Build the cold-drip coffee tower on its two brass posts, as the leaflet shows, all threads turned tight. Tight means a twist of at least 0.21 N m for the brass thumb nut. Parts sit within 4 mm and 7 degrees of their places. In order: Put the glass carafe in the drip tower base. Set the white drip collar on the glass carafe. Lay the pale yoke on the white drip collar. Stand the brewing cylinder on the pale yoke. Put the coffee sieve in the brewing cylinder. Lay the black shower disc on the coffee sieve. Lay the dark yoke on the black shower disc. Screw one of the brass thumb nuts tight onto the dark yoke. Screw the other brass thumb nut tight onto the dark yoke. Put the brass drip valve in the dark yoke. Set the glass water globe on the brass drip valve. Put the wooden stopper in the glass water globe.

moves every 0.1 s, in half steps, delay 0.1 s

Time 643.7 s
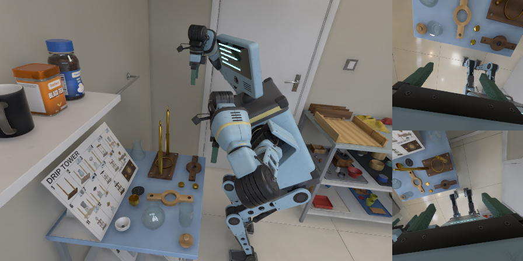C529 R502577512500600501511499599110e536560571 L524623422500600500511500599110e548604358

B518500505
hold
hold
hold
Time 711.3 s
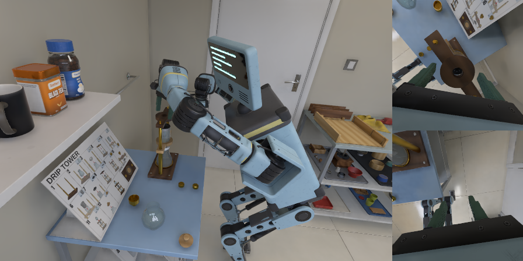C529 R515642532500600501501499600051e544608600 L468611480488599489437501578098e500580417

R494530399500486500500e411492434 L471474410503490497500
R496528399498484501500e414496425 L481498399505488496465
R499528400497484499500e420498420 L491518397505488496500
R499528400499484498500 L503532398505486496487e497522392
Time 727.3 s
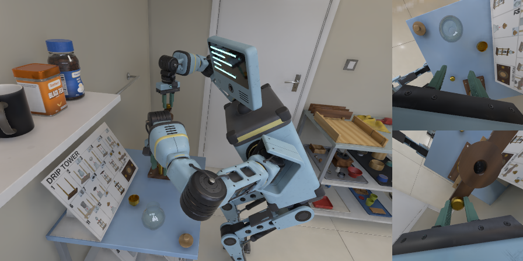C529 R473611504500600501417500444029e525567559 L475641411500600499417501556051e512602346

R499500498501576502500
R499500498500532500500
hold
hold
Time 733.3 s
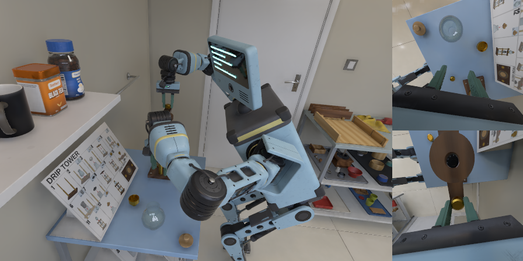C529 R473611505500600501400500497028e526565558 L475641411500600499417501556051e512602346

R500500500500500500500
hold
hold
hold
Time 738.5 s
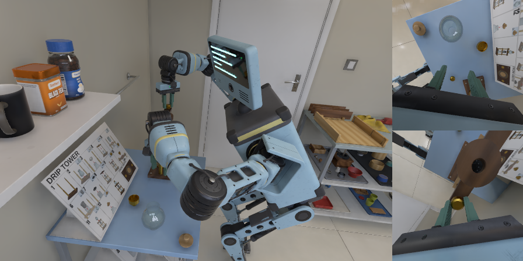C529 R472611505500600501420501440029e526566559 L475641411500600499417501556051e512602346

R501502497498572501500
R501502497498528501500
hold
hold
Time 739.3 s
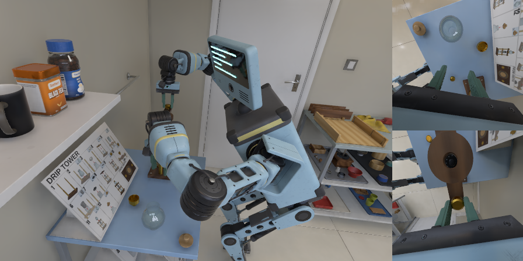C529 R473611505500600501400500501029e526565558 L475641411500600499417501556051e512602346

R499502498500500500510
R501502497500492500500e490514507
R501502497500454500500e473544519
R498500501500412500500
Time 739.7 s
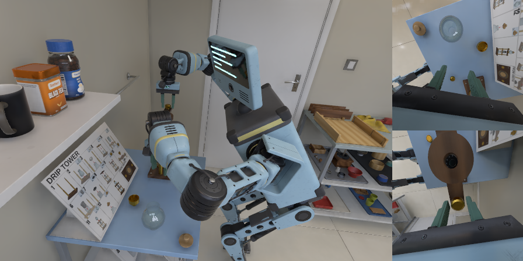C529 R473611504500600501400500500039e525566559 L475641411500600499417501556051e512602346

R499500503500394500500
R500498500500392500500
R500500500500390500500
R500502500500392500500
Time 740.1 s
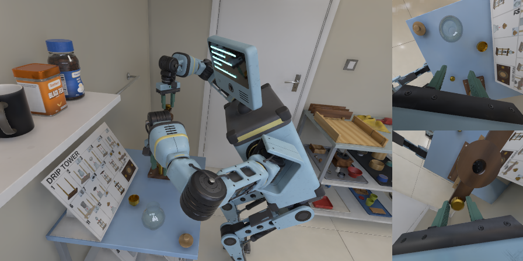C529 R473611504500600501428500431039e521575562 L475641411500600499417501556051e512602346

R500502500500392500500
R500500500500390500500e492514501
R500500500500394500500
R500500500500394500500e494510501
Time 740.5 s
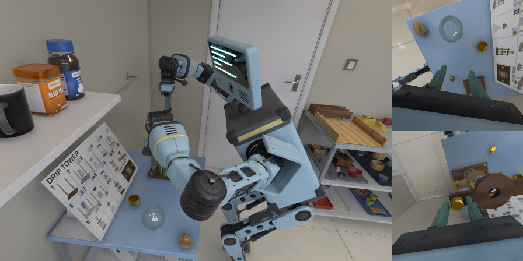C529 R473611504500600500502500400039e518579563 L475641411500600499417501556051e512602346

R500500500502394499500
R500498500500392500500
R500502500500392500500
R500500500500392500500
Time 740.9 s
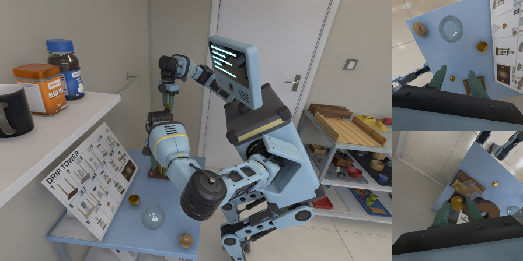C529 R473611504500600501567501426039e516583562 L475641411500600499417501556051e512602346

R500500500502392499500e491514495
R500500500500390500500
R500500500500392500500
R500500500500392500500
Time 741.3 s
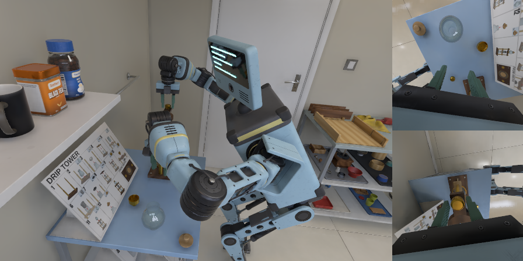C529 R473611504500600501600500500039e514587562 L475641411500600499417501556051e512602346

R500500500502394499500e494510496
R500500500502394499500e502494499
R500500500500392500500e503494501
R500500500500396500482
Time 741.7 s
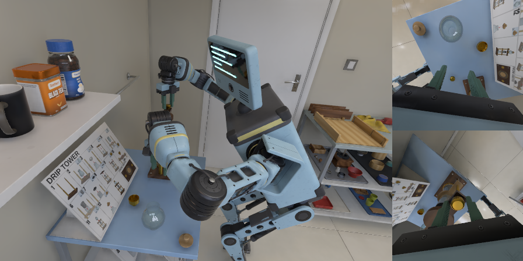C529 R473611504500600502560499580039e513588562 L475641411500600499417501556051e512602346

R500502500500430500500e500500500
R500502500500478500500
R500500500500534500500
R500500500500582500500e507484501
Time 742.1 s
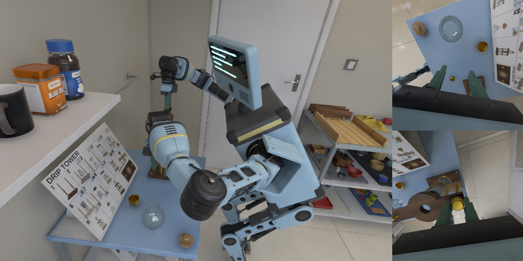C529 R473611504500600501513499599029e513588562 L475641411500600499417501556051e512602346

R500500500500604500500
R500500500500610500500
R499500498500610500500e512480501
R499500498500610500500
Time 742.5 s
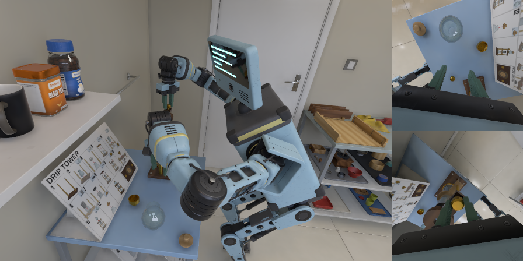C529 R473611504500600501568499573029e515585562 L475641411500600499417501556051e512602346

R499500498500608500500
R500500500498608501500
R499500498498608501500e514478502
R499500498500610500500
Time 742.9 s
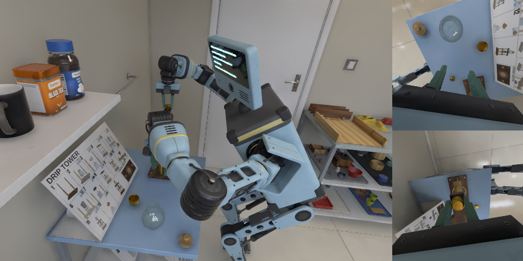C529 R473611504500600501599500488029e517581562 L475641411500600499417501556051e512602346

R499502498501608502500
R499502498501610502500
R501502497500608500500e514476498
R501502497500608500500
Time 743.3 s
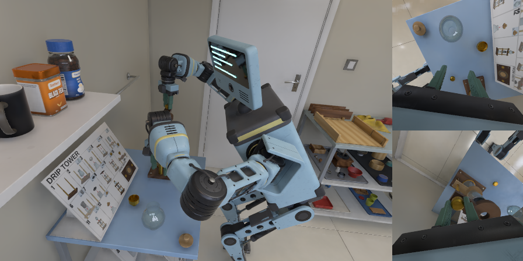C529 R473611504500600501558500418029e519577562 L475641411500600499417501556051e512602346

R501502497500610500500
R501502497501608502500
R501502497501610502500e516474493
R501502497500610500500
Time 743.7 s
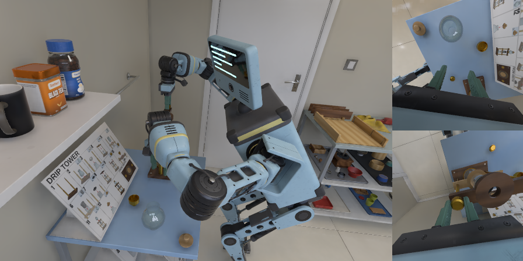C529 R473611504499600501479501402029e522572561 L475641411500600499417501556051e512602346

R501502497500608500500
R501502497500608500500
R501502497500608500500
R501502497500606500500e506492495
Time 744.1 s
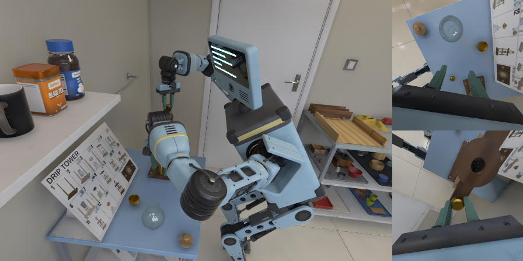C529 R473611504499600501419500442029e525567559 L475641411500600499417501556051e512602346

R501502497500570500500
R501502497500528500500
hold
hold
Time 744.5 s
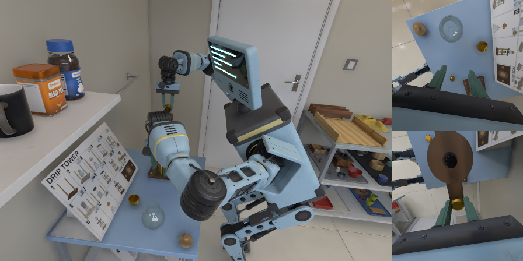C529 R473611504500600502400500502029e526565558 L475641411500600499417501556051e512602346

R501502497500500500510e496508506
R501502497500492500500e489518509
R501502497500454500500e475542518
R501502497500416500500
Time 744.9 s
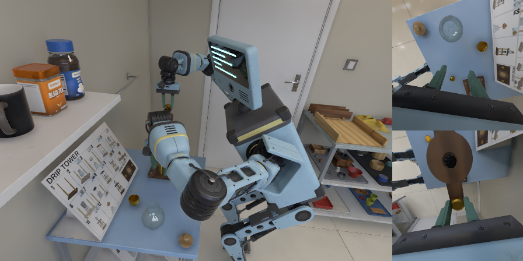C529 R473611504500600502400500501029e525567559 L475641411500600499417501556051e512602346

R499502498499398498500
R500498500499394498500
R501500502500396500500
R501500502500396500500
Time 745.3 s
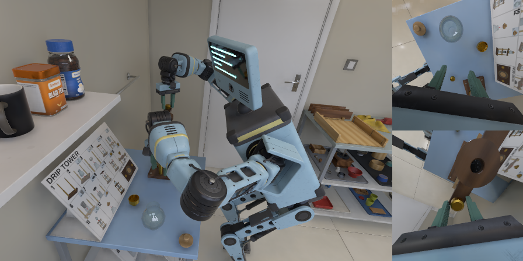C529 R473611504500600502418501443039e521575561 L475641411500600499417501556051e512602346

R500500500500396500500
R498500501502396499500e491514500
R500500500502396499500e495506498
R500500500499396498500
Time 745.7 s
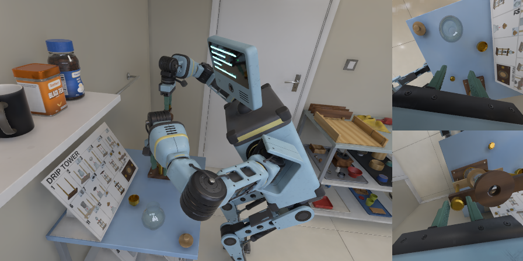C529 R473611504500600501484501401039e518579562 L475641411500600499417501556051e512602346

R500500500499394498500
R500502500502396499500
R500500500502396499500e493512499
R500500500500396500500
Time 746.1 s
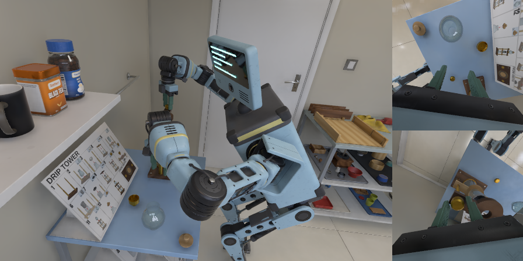C529 R473612504500600502567501426039e516583562 L475641411500600499417501556051e512602346

R500500500500396500500
R500502500501396497500
R500500500501396497500e499500498
R500500500500394500500e504490500
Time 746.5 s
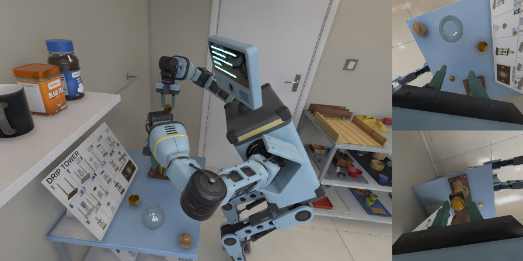C529 R473611504500600502599501487039e514586562 L475641411500600499417501556051e512602346

R500498500500394500500
R500500500502396499500e498506501
R500502500502396499500e503494501
R500500500502396499500e504490500
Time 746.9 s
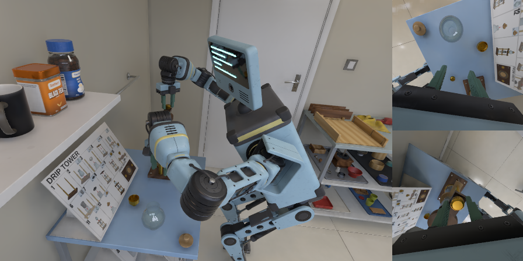C529 R473611504499600502578499562039e514586562 L475641411500600499417501556051e512602346

R500498500499398498500
R500500500499396498500e498504501
R498502501502394499500e503496501
R500500500502404499477
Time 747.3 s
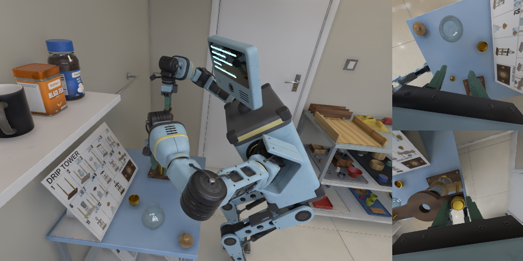C529 R473612504499600501500499600039e514586562 L475641411500600499417501556051e512602346

R500500500500440500500
R500500500
hold
hold
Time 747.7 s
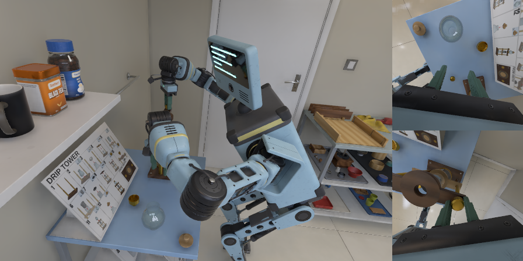C529 R473612504499600502455498590029e514586562 L475641411500600499417501556051e512602346

hold
hold
R500500500500546500500e506486499
R500500500500590500500
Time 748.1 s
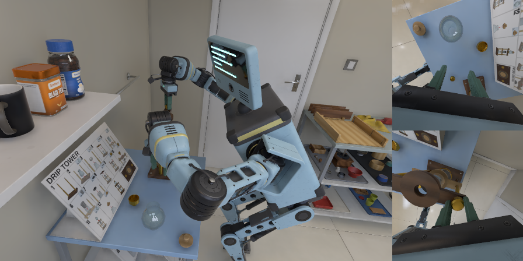C529 R473612504499600502456498590029e514586562 L475641411500600499417501556051e512602346

R500500500498604501500
R499500498498606501500
R499500498498606501500e512480501
R499500498498606501500
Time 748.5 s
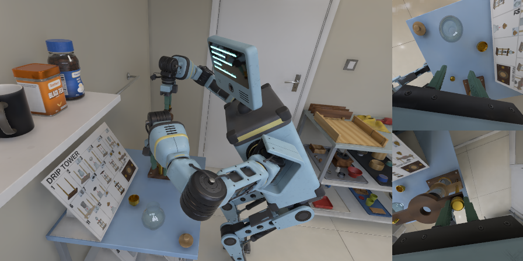C529 R473612504500600502528498596028e516583562 L475641411500600499417501556051e512602346

R499500498497604503500
R499500498497606503500e514480502
R499500498499606503500
R499500498499602503500
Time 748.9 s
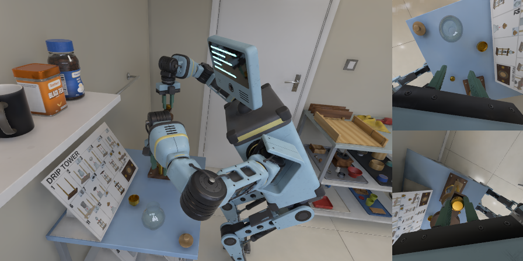C529 R473612504500600502584499555028e518578562 L475641411500600499417501556051e512602346

R499500498499586503500
R499500498499570503500e512484501
R499500498500564504500
R499500498500562504500
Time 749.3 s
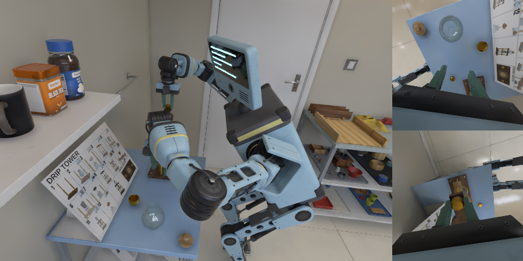C529 R473612504500600502598500481028e520575562 L475641411500600499417501556051e512602346

R500500500500500500500
R500500500
hold
hold
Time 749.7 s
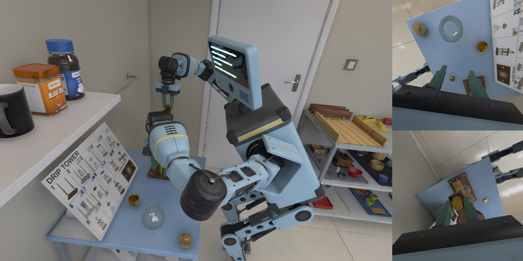C529 R473612504500600501595500468029e521575562 L475641411500600499417501556051e512602346

hold
R500500500500496500513
hold
R500500500500498500500
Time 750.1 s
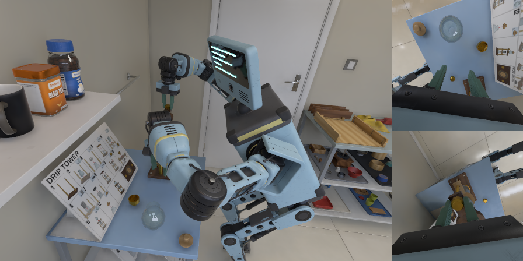C529 R473612504500600501595500469032e521575562 L475641411500600499417501556051e512602346

hold
hold
R502488505 L507508510
R503468512 L517524528
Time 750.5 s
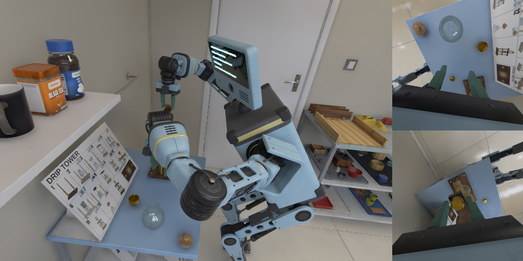C529 R473612504500600501595500470041e520575562 L475641411500600499417501556051e512602346

R510458533 L528540547
R519460562e534486537 L536550561
R529470584 L541556567
R534486595 L542558569
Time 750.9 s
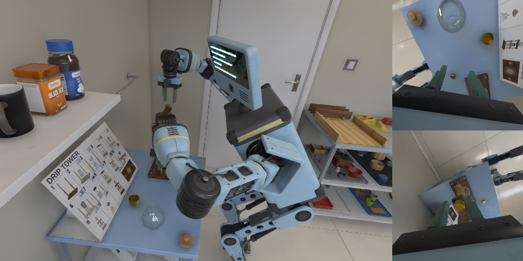C529 R474605510500600501595500470041e525572566 L479647418500600499417501556051e508604350

R534500595 L541560567
R533508593 L540562565500502500500e468516545
R531512578 L538562560
R524510559 L534564552
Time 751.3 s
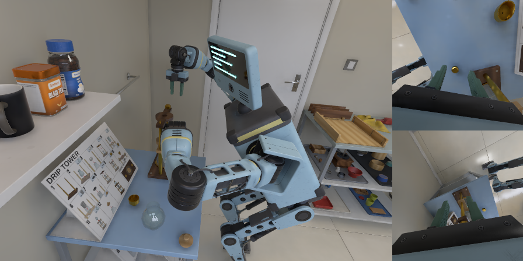C529 R482603533500600501595500470041e535576581 L489663435500600498417501556051e501608360

R514506535 L526560539
R506502513e512498508 L513548520
L506530508
L502512504
